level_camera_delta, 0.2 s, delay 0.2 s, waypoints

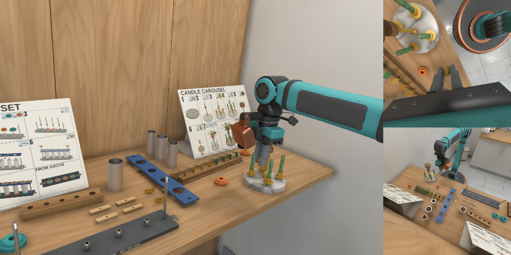R 248 373 840, 0 100 0, 42 0 -91, 16. Camera 517, 3 32 95, 100 -8 0

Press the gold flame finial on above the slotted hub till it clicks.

R535420569500509500484
